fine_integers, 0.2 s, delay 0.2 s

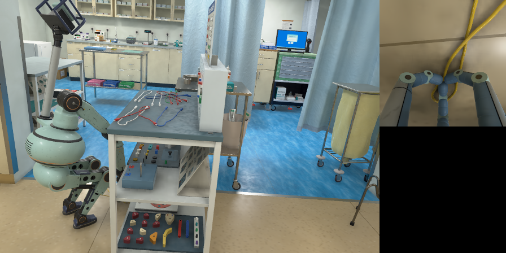R 335 -11 -1, 1 0 -100, 98 20 1, 4, tips 0 -9 132, 10 6 132, -8 5 132. Base. Camera -666 -1735 1336, 66 67 -33, 73 -68 7
33481,-1113,-115,19795,24267,57,438,0,-931,13209,1029,589,13201,-775,533,13229,0,0,0

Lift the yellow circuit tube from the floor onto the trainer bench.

33385,-1129,-358,19793,24273,46,0,0,-137,12706,-103,-23,12412,330,-176,12423,-2,1,0
